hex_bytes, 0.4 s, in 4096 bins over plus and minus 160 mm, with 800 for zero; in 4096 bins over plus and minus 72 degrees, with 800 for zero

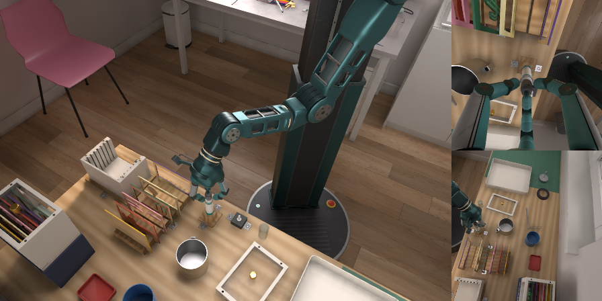R -55 820 538, 0 100 0, 78 0 63, 29, tips 0 -23 153, 20 11 152, -20 11 152. Base. Camera 959, 0 76 65, 100 0 0

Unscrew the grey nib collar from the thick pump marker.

8048008047FC8077EBDEB80084C7FF7D17EA80282E7E77FF800800800
